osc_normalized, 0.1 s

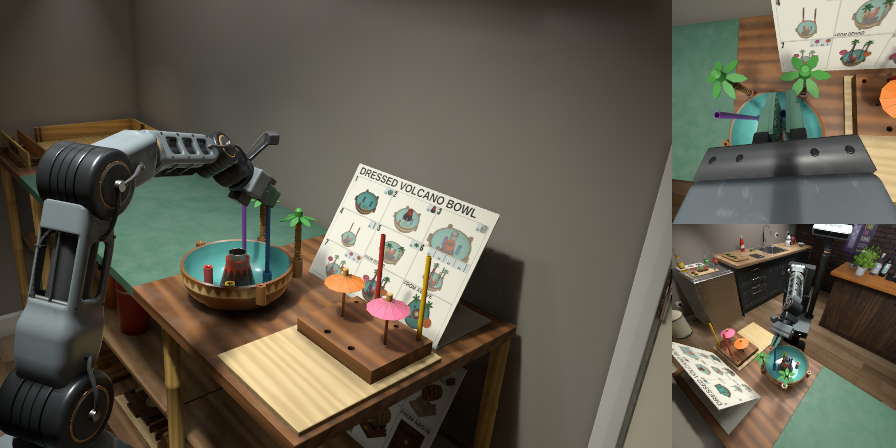R 637 49 245, 76 -17 -62, -22 -98 0, 9. Base. Camera -345 -635 668, 82 43 -37, 49 -87 6

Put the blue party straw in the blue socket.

[0.001, 0.000, -0.032, 0.000, 0.000, 0.000, 0.88, 0.000, 0.000, 0.000]
